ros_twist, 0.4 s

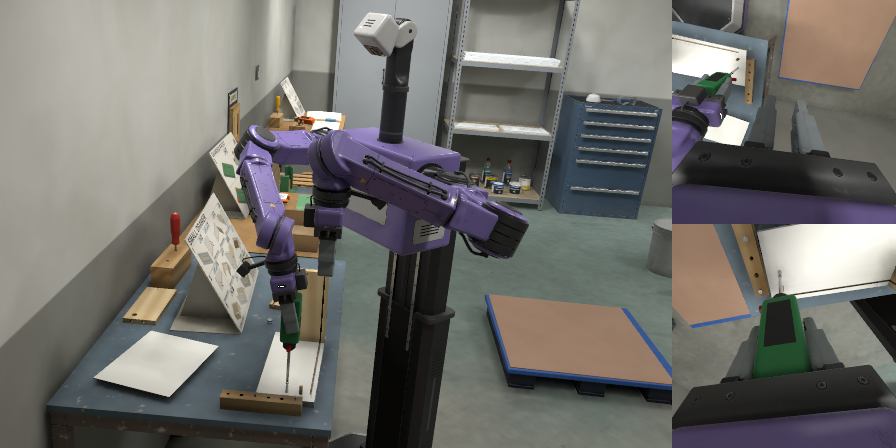R 427 160 200, -18 14 -97, -62 -78 0, 46. L 477 329 406, 0 0 -100, 64 77 0, 22. Base. Camera 1152 1204 878, -58 -74 -33, -80 60 7

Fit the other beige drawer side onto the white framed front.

right_twist: {linear: {x: -0.001, y: -0.001, z: 0.163}, angular: {x: 0.00, y: 0.00, z: 0.00}}
right_gripper: {position: 0.036}
left_twist: {linear: {x: 0.000, y: 0.000, z: 0.000}, angular: {x: 0.00, y: 0.00, z: 0.00}}
left_gripper: {position: 0.022}
cmd_vel: {linear: {x: 0.000, y: 0.000}, angular: {z: 0.000}}
